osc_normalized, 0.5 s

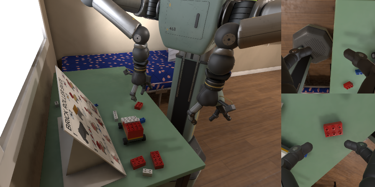R 337 -92 78, -1 -1 -100, -99 -17 1, 58, tips 0 -38 136, 23 100 131, 0 37 137, -23 102 129. L 380 253 132, 0 0 -100, 83 -55 0, 58, tips 0 39 136, 23 -100 131, 0 -37 137, -23 -102 129. Base. Camera 927 355 530, -70 -51 -50, -62 79 5

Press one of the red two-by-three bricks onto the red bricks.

[-0.076, -0.037, -0.089, 0.002, -0.004, 0.134, 0.16, 0.000, 0.023, -0.028, 0.000, 0.000, 0.000, 0.000, -0.026, -0.026, 0.000, 0.000, 0.000, 0.000, 0.000, 0.000, 0.000, 0.000, 0.000, 0.08, 0.000, 0.000, 0.000, 0.000, 0.000, 0.000, 0.000, 0.000, 0.000, 0.000, 0.000, 0.000, 0.000, 0.000, 0.000]
